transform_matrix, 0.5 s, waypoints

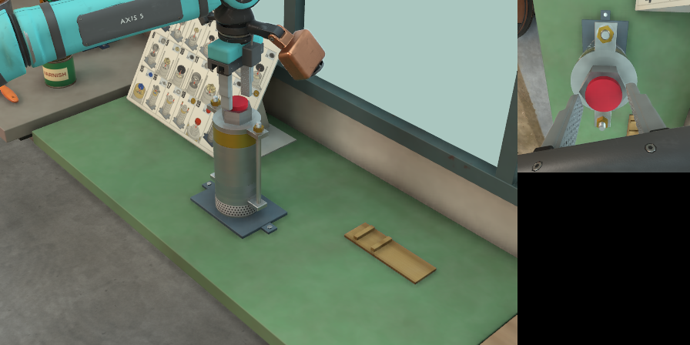R 829 -176 1060, -1 0 -100, 95 32 -1, 52. Camera 85 -1229 1779, 50 66 -57, 80 -60 0
matrix: -0.320 0.947 -0.007 0.829 0.947 0.320 -0.001 -0.176 0.001 -0.007 -1.000 1.060; gripper: 0.052

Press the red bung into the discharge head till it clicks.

matrix: -0.320 0.947 -0.005 0.831 0.947 0.320 0.000 -0.176 0.001 -0.004 -1.000 1.144; gripper: 0.083
